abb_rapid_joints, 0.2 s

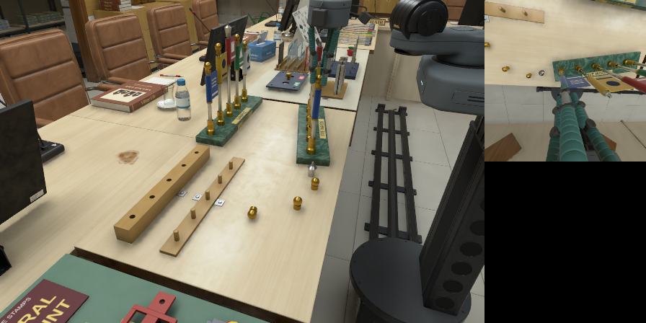R joints -24 -1 1 134 -16 53 -35, 415 156 257, 1 -2 -100, 75 -67 2, 20. Torso joints 807. Base. Camera 294 1075 535, 30 -80 -52, -94 -35 0
MoveAbsJ [-24.0,-1.2,0.9,133.8,-15.8,52.5,-35.5], vmax, fine, tool0;
g_MoveTo 20.5;
Set_torso [807.4];
Set_base [0.0,0.0,0.0];

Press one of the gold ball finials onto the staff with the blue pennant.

MoveAbsJ [-24.2,-1.1,1.9,134.2,-15.5,51.0,-34.9], vmax, fine, tool0;
g_MoveTo 9.6;
Set_base [0.0,-0.1,0.0];
